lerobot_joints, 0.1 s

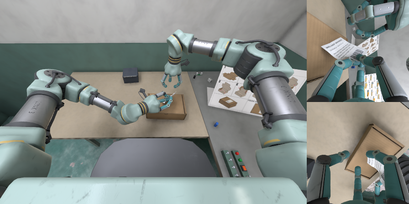R joints 95 20 -97 77 -117 102 27, 579 -103 163, 1 0 -100, -100 5 -1, 48, tips 0 -32 147, 27 16 147, -27 16 146. L joints 83 26 -121 126 -13 -59 -39, 465 -80 166, 56 -79 -22, 34 -2 94, 0, tips 0 3 144, -7 -5 140, -12 3 146. Torso joints 375. Base. Head 0 52. Camera 102 0 602, 61 0 -79, 0 -100 0
{"right_j1.pos": 94.5, "right_j2.pos": 20.5, "right_j3.pos": -97.4, "right_j4.pos": 77.4, "right_j5.pos": -117.4, "right_j6.pos": 102.4, "right_j7.pos": 27.3, "right_grip.pos": 34, "right_thumb_x.pos": 0.0, "right_thumb_y.pos": -32.1, "right_thumb_z.pos": 146.8, "right_index_x.pos": 27.5, "right_index_y.pos": 15.9, "right_index_z.pos": 146.6, "right_middle_x.pos": -27.4, "right_middle_y.pos": 15.8, "right_middle_z.pos": 146.5, "left_j1.pos": 83.0, "left_j2.pos": 26.1, "left_j3.pos": -121.2, "left_j4.pos": 125.9, "left_j5.pos": -13.2, "left_j6.pos": -59.4, "left_j7.pos": -39.3, "left_grip.pos": 0, "left_thumb_x.pos": 0.0, "left_thumb_y.pos": 3.5, "left_thumb_z.pos": 144.2, "left_index_x.pos": -7.2, "left_index_y.pos": -5.5, "left_index_z.pos": 140.0, "left_middle_x.pos": -11.7, "left_middle_y.pos": 3.4, "left_middle_z.pos": 146.4, "t1.pos": 374.6, "forward.pos": 0.0, "left.pos": 0.0, "turn_left.pos": 0.0, "pan.pos": 0.0, "tilt.pos": 52.1}

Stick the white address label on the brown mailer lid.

{"right_j1.pos": 94.6, "right_j2.pos": 20.5, "right_j3.pos": -97.4, "right_j4.pos": 77.4, "right_j5.pos": -117.4, "right_j6.pos": 102.3, "right_j7.pos": 27.3, "right_grip.pos": 34, "right_thumb_x.pos": 0.0, "right_thumb_y.pos": -32.3, "right_thumb_z.pos": 146.8, "right_index_x.pos": 27.4, "right_index_y.pos": 15.8, "right_index_z.pos": 146.3, "right_middle_x.pos": -27.2, "right_middle_y.pos": 15.8, "right_middle_z.pos": 146.5, "left_j1.pos": 83.0, "left_j2.pos": 26.2, "left_j3.pos": -121.2, "left_j4.pos": 125.8, "left_j5.pos": -13.3, "left_j6.pos": -59.3, "left_j7.pos": -39.3, "left_grip.pos": 14, "left_thumb_x.pos": 0.0, "left_thumb_y.pos": -10.7, "left_thumb_z.pos": 135.7, "left_index_x.pos": -17.2, "left_index_y.pos": 11.5, "left_index_z.pos": 127.0, "left_middle_x.pos": 19.3, "left_middle_y.pos": 11.3, "left_middle_z.pos": 124.4, "t1.pos": 374.6, "forward.pos": 0.1, "left.pos": 0.0, "turn_left.pos": 0.0, "pan.pos": 0.0, "tilt.pos": 52.1}
